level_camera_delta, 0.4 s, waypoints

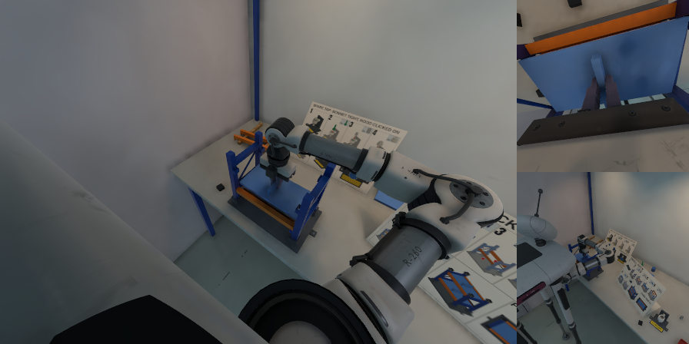R 65 483 407, 3 100 3, 78 0 -62, 11. Base. Head 32 46. Camera 642, 0 72 70, 100 0 0

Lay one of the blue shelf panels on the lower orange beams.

R501526501496500503490
